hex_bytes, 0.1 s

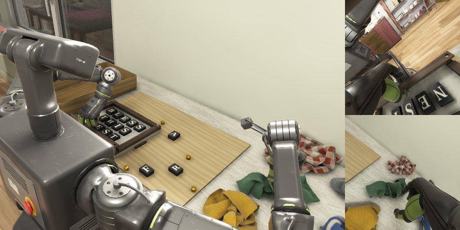R 331 567 631, 0 100 0, 67 0 74, 29, tips 15 16 124, 15 77 126, 6 43 74, -10 40 66, -22 39 59. L -287 657 946, 1 100 0, 67 -1 74, 17, tips 15 -30 125, 23 -63 125, 7 -62 126, -10 -43 56, -22 -42 51. Base. Camera 724, 3 52 85, 100 -5 0

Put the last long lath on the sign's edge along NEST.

800800800800800800B068008008008008008008008008008008008008008008008047FF817800800800F98800800800800800800800800800800800800800800800800800800
